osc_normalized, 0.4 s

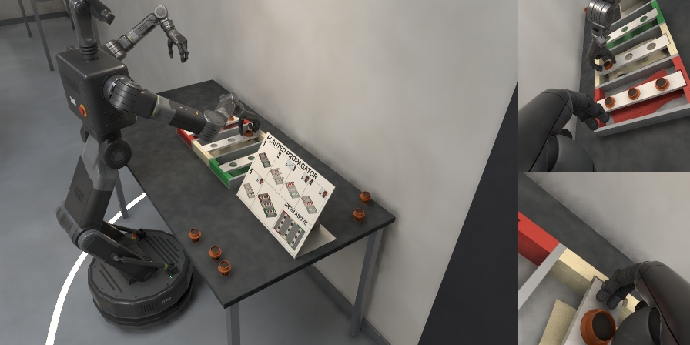R 619 -144 66, 0 0 -100, 99 -13 0, 52, tips 15 13 124, 24 81 126, 6 80 125, -10 40 66, -21 39 60. L 523 297 333, -1 0 -100, -20 98 0, 72, tips 15 -3 124, 24 -90 126, 6 -90 125, -10 -40 66, -21 -39 60. Base. Camera -545 -1579 1157, 53 61 -59, 76 -65 1

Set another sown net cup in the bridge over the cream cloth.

[-0.007, -0.002, 0.117, 0.000, 0.000, 0.000, -0.10, 0.000, 0.000, 0.000, 0.000, 0.000, 0.000, 0.000, 0.000, 0.000, 0.000, 0.000, 0.000, 0.000, 0.000, 0.000, 0.000, 0.000, 0.000, 0.000, 0.000, 0.000, -0.49, 0.000, 0.000, 0.000, 0.000, 0.000, 0.000, 0.000, 0.000, 0.000, 0.000, 0.000, 0.000, 0.000, 0.000, 0.000, 0.000, 0.000, 0.000]
